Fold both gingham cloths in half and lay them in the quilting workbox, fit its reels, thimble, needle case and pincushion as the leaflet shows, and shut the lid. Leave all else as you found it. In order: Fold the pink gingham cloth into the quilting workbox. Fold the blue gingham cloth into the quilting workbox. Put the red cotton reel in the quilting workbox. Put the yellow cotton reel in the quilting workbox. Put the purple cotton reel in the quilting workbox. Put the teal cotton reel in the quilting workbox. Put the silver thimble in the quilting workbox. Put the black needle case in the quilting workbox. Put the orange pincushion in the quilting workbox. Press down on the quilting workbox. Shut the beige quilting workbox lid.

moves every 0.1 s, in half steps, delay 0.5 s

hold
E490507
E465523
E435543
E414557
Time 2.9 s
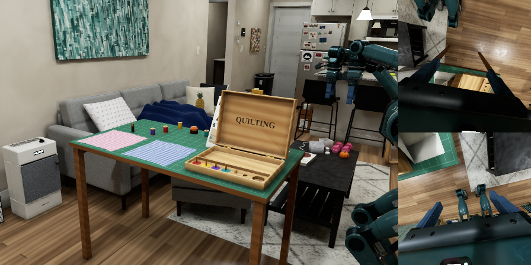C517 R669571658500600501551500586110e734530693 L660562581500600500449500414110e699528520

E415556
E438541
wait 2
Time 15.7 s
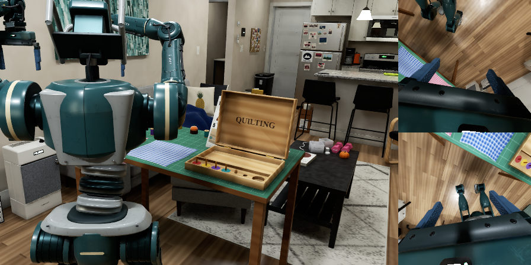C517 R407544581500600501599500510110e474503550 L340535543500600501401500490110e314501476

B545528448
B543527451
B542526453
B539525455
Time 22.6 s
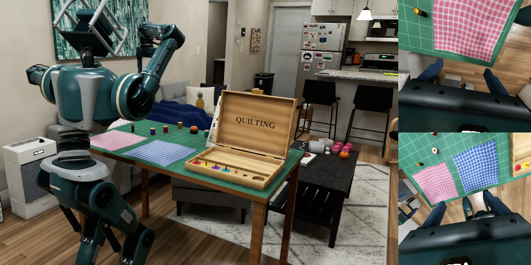C517 R433553658500600499577499436087e472505594 L357604699501600499450500414090e292558661

R450624521501566506500e468546544 L501542502497502495500
R453626522503566505500e484568550 L500542500497502495500
R453624522503566505500e496586551 L502542499497500495500
R457610521503560505500e497588546 L504538498497500495500
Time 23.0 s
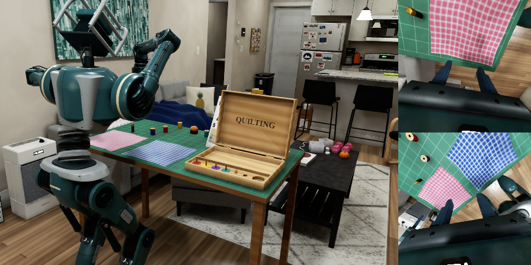C517 R423578661496600497542499409054e466509601 L357612699504600497449500414055e291559660

R462596518503552505500e496584537 L502532499
R469580515502542504500e497572526 L502526499498502496500
R477564511502534504500e496562520 L503522501
R482544509503524501500e497546512 L500514500
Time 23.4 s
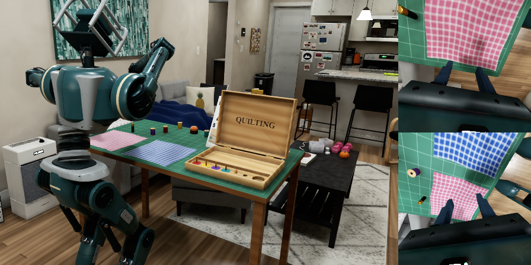C517 R413604666491600500495500400054e460520611 L357622699508600495448500415054e291561659

R490528507503516501500e499530507 L500508500499500498500
R495514503 L500504500
hold
hold
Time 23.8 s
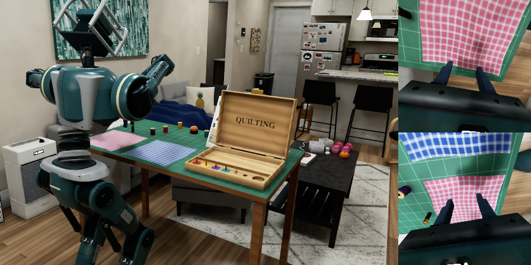C517 R405625669488599505459499409054e459537619 L358629699511599494447500415054e291562660

hold
R502518499e504522505 L500520500
R502538499e508544507 L501540502
R500552500e509552505 L499554503
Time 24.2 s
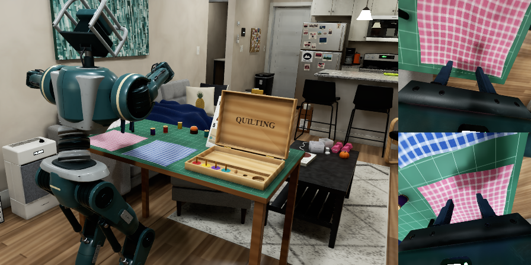C517 R403631671488599507447500415054e459544621 L358631699512599493447500415054e291563660

R500554500e506554504 L501556502
R501550497e506556504 L500550500
R502540499e507548501 L501540502
R500528500e500532500 L501528502e504510503
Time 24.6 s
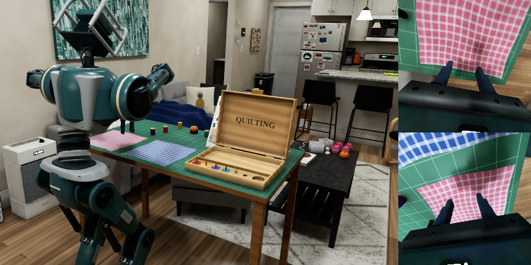C517 R403634670488599507448500415054e459545621 L358634699512599493447500415054e291563660

R499522498 L499522498e504506503
R500514500 L500512500
R500514500 L500512500
R500512500 L501510502
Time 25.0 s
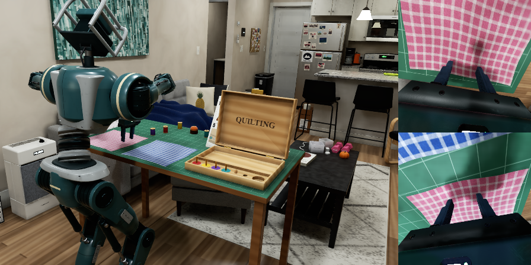C517 R403644670488599507448500415054e461557622 L358644700512599493447500415054e294565662

R500514500497500499490 L501510502500498500490
R500512500499500498490 L500510500500498500490
R499512498500500500490 L501508502502500499490
R499512498500500500490 L501510502502500499490
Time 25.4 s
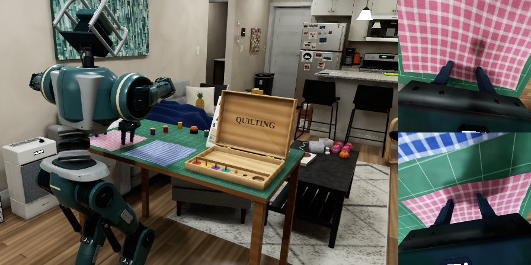C517 R403648670488599508447500415054e461561622 L358648699512599493447500415055e295566662

R501514502498500501490 L501510502499500498490
R501512502500500500490 L499510503499500498490
R501512502500500500490 L499508503500500500490
R499512498500500500490 L498510501500500500490
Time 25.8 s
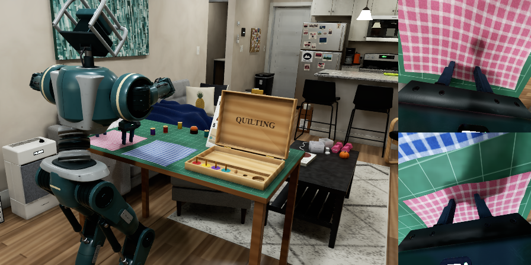C517 R402648670488599508448500415041e460562622 L358648699511599493447500415045e295566663

R502514499500500500490 L498510501500500500490
R502512499500500500491 L496510497498500501491
R502512499497500499493 L496510497498500501492
R502512499
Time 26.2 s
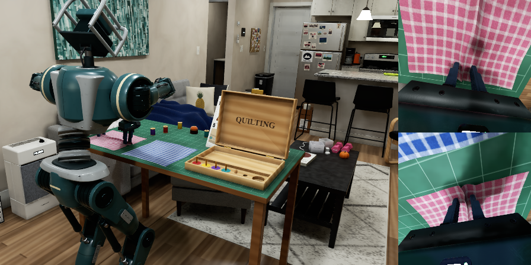C517 R402648670488599508447500415023e461562622 L358648700512599493447500415025e295566663

hold
R502512499500500500495
hold
L496510497499502503495
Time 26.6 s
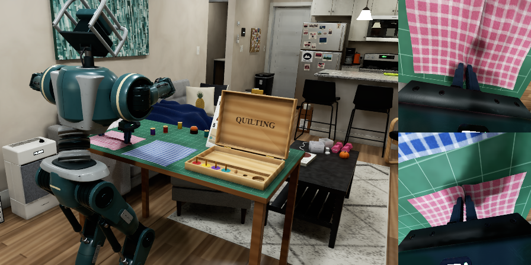C517 R402648670488599508447500415004e461562622 L359648700513599494447501415006e295567663

hold
hold
R503490501 L496488497
R503466501 L496464497
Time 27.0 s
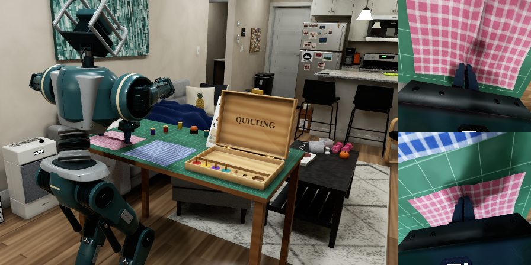C517 R402648670488599508447500415002e460562622 L358648700513599494448502415006e295567662

R502434499 L500434500
R504414498 L504414498
R507400501 L506400499
R509390500 L507392501
